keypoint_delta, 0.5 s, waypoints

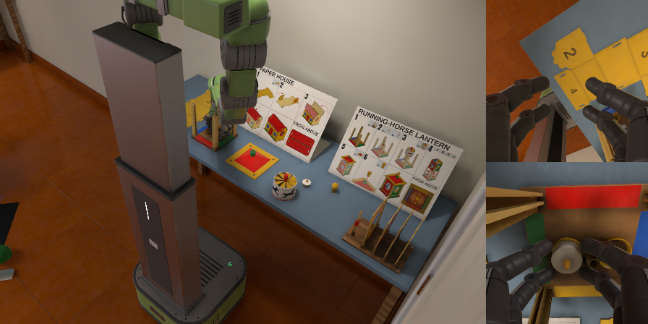R -64 1120 1410, 0 100 0, -77 0 64, 30, tips 18 -23 146, 18 22 146, -18 22 146, -18 -22 146. L -374 878 1616, 0 100 0, 95 0 32, 39, tips 18 28 146, 18 -27 147, -18 -27 147, -18 27 147. Base. Camera 1160, 3 68 74, 100 -4 0

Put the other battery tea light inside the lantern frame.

R500461500504499497497499503t500498500i500502500m500503500r500498500 L500500500504500501496500498t500500500i500500500m500500500r500500500 B500500500
